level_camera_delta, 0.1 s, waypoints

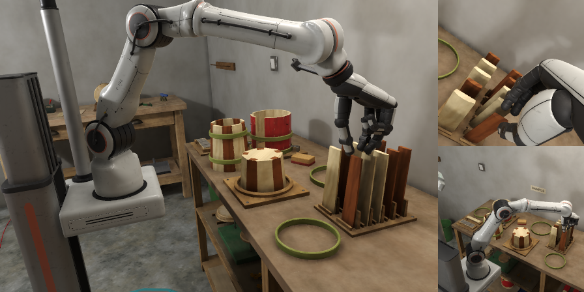R 326 263 761, -1 100 0, 96 0 28, 22, tips 21 45 177, 33 87 178, 9 88 178, -14 57 94, -30 55 84. Base. Camera 494, -2 30 95, 100 8 0

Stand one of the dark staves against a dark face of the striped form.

R498507503500499499501t500500500i500500500m500500500r500500500l500500500 B500500500
